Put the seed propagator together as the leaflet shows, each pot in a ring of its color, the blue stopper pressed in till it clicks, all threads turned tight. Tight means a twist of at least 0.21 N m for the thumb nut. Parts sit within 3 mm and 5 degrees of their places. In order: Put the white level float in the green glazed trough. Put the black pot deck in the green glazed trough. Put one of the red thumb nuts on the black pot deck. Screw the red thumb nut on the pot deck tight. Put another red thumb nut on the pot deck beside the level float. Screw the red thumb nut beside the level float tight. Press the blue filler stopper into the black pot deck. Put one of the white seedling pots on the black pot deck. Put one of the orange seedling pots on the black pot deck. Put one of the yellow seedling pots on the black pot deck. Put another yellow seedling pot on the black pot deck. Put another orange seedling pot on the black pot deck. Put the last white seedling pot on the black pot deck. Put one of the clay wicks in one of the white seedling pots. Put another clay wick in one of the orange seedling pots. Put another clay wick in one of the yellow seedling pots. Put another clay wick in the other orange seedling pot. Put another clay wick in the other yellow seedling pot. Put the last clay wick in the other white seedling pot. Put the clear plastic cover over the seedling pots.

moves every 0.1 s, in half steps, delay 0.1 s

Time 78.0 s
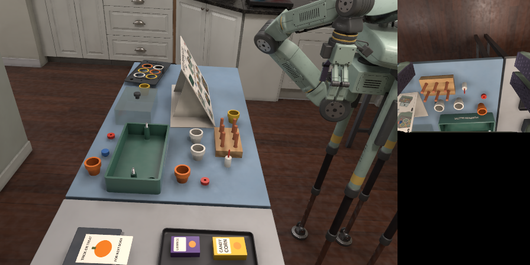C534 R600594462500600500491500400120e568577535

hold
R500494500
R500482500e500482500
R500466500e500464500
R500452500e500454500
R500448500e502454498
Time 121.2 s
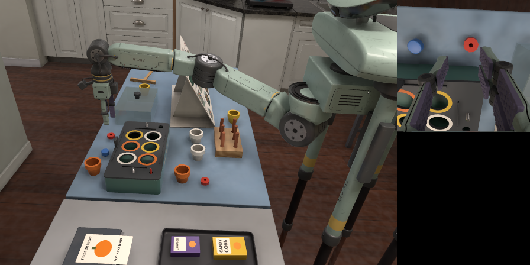C534 R421648501501600500498500600042e511598499

B500492500
hold
hold
hold
hold
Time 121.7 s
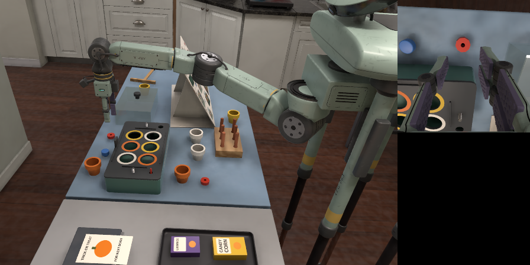C534 R421648504501600500498500600042e511598504

hold
hold
R500510500500486500500
R500520500500468500500
R500522500500452500500
R500518500500440500500
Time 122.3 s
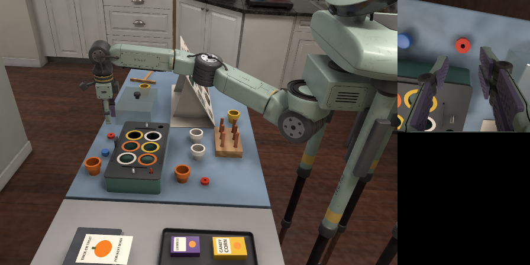C534 R421651504501600500482500598042e511599504

R500516500500436500500
R500516500500440500500
R500510500498462500500
hold
hold
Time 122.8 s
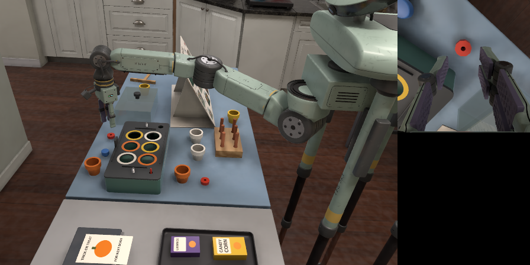C534 R421654504500600500440500580042e511601505

hold
R500518498500478500500
R500534498502458502500
R498546498500452502500
R498550498500456500500
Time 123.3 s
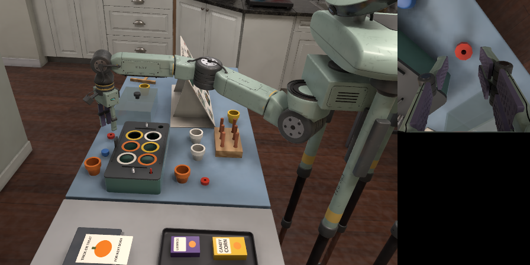C534 R421659504500600500425499566042e511603506

R500548500500474500500
R500536500500492500478
R502522502
R500508500500500500500
hold
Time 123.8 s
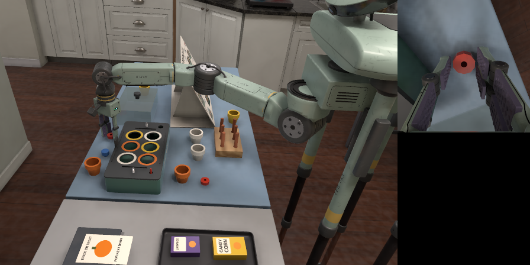C534 R421669504500600500415500553031e511609507

hold
R500480500500492500500
R502458500500480500500
R504448501500454500500
R507450503500430500504
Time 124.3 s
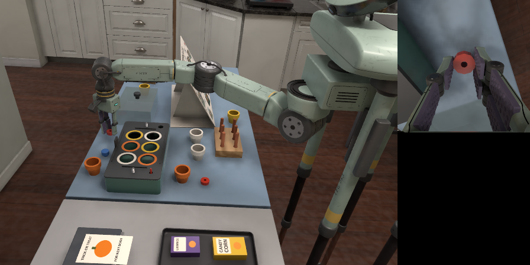C534 R422661504500600500407500536027e512605507

R509452502500420500500
R513452502500420500500
R517452503500420500500
R519452504500418498500
R522456506500418498500
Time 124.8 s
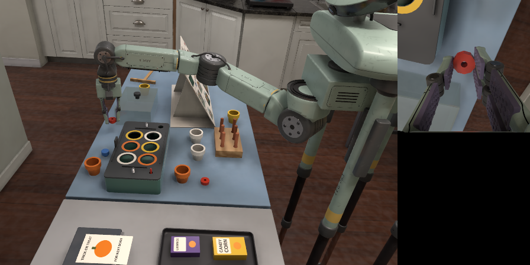C534 R425649505499600500405499469027e514600509

R524458505500420500500
R528458507500418500500
R530460506500420498500
R530466506500426498500
R527470505500432500500
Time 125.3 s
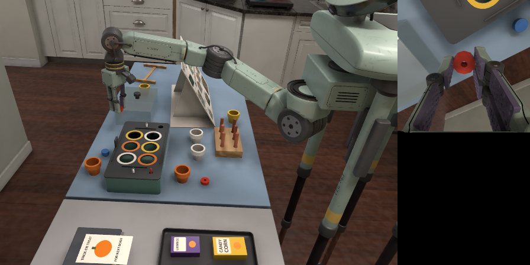C534 R432638506500600500453500412027e520595513

R515482505500460500500
R504494501
hold
hold
R500500500500500500500 B499501500
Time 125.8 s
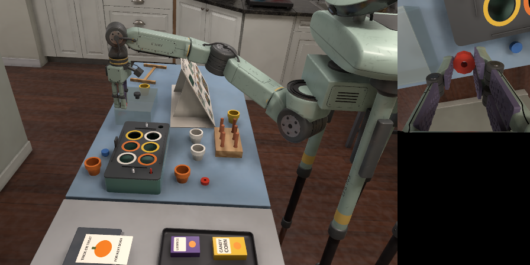C534 R435635507500600500476500403027e523593516

B490502500
B476504500
B462507500
B456508500
B459508500
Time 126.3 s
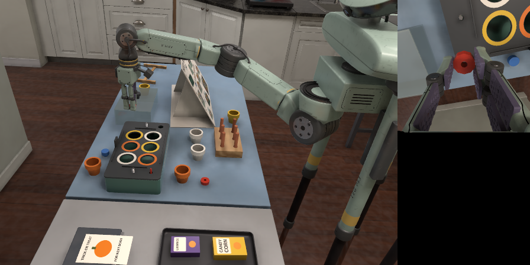C534 R446635504500600500476500403027e531593514

B471506500
B488502500
hold
hold
hold
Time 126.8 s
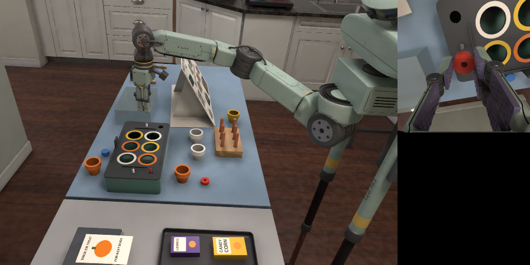C534 R456635502500600500476500403027e545593511

R502496500
hold
hold
hold
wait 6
R500524502
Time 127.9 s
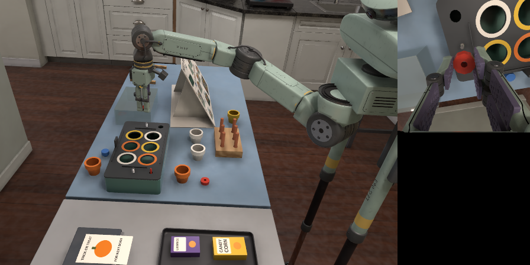C534 R456635502500600500476500403027e544593511

R501550504
R501562504
R501560504
R500550502
R500534500
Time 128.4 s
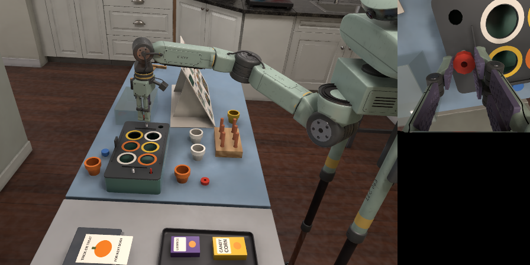C534 R456648503500600500476500403027e545600514

R500518500
hold
hold
R500504500500544500500
R500504500500588500500
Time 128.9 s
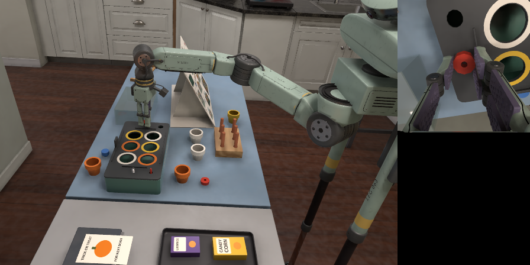C534 R456651503500600500476500403027e545601514

R500504500500604500500
R500504500500606500500
R500504500500606500500
R500504500500608500500
R500504500500608500500
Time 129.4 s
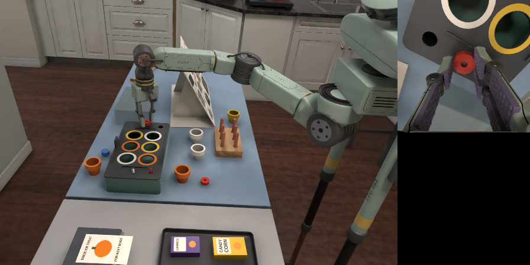C534 R457651503500600500408500460027e546600514

R500504500500610500500
R500504500500608500500
R500504500500606500500
R500504500500610500500
R500504500500608500500
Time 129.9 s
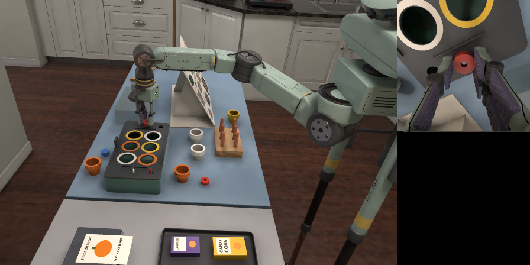C534 R457651503500600500417500556027e546598514

R500504500500608500500
R498504500500606500500
R498504500500608500500
R498504500500608500500
R498504500500608500500
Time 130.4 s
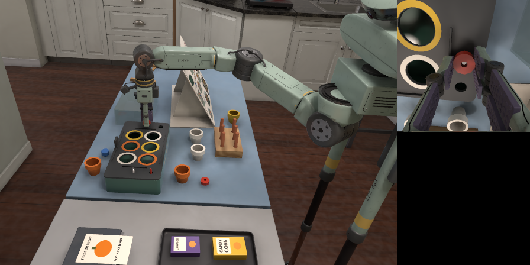C534 R457651503500600500502500600027e546596514

R498504500500610500500
R498504500500610500500
R498504500500608500500
R498504500500608500500
R498504500500606500500
